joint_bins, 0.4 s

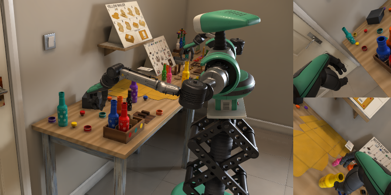R joints 100 118 -88 75 111 -65 -41, 257 -735 221, 0 1 -100, 99 -12 0, 51, tips 15 14 124, 24 79 125, 6 80 126, -10 41 66, -21 40 59. L joints 94 77 -80 95 93 -59 -5, 553 379 242, 1 0 -100, -93 36 -1, 13, tips 15 -33 124, 24 -61 125, 6 -61 125, -10 -40 66, -21 -40 59. Torso joints 241. Base. Camera 97 1654 822, 17 -92 -36, -98 -20 5

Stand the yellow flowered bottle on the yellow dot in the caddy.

129 122 128 112 131 124 118 135 128 128 128 128 128 128 128 128 128 128 128 128 128 128 128 128 128 128 128 128 128 128 34 128 128 128 128 128 128 128 128 128 128 128 128 128 128 128 128 128 128 128
